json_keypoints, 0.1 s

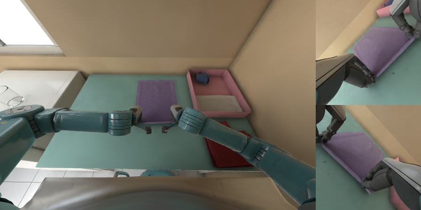R 396 -82 842, -1 0 -100, 100 9 -1, 0, tips 15 38 126, 23 49 125, 4 52 125. L 390 96 842, -1 0 -100, -100 5 1, 0, tips 15 -37 125, 19 -50 126, 5 -50 124. Base. Head 0 55. Camera 147 0 1333, 57 0 -82, 0 -100 0
{"right": {"points": [396.9, -82.1, 961.7, 386.0, -83.1, 841.8, 405.9, -81.3, 841.6], "thumb": [15.4, 38.1, 125.5], "index": [23.1, 49.0, 125.3], "middle": [3.8, 51.8, 124.8]}, "left": {"points": [391.5, 95.5, 961.9, 380.1, 96.1, 842.0, 400.1, 95.1, 841.7], "thumb": [15.0, -36.7, 125.1], "index": [19.2, -50.4, 125.6], "middle": [4.5, -49.7, 124.5]}, "base": [0.0, 0.0, 0.000], "head": [0.000, 0.959]}

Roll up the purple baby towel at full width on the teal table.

{"right": {"points": [419.8, -82.2, 985.1, 397.5, -84.2, 866.8, 417.3, -82.5, 864.7], "thumb": [16.8, 58.9, 117.7], "index": [20.2, 38.0, 120.8], "middle": [4.8, 46.8, 122.8]}, "left": {"points": [415.4, 96.5, 984.3, 392.4, 98.3, 866.1, 412.5, 97.2, 863.9], "thumb": [17.3, -55.8, 118.6], "index": [19.3, -37.3, 120.8], "middle": [4.1, -46.5, 123.2]}, "base": [0.0, 0.1, 0.000]}
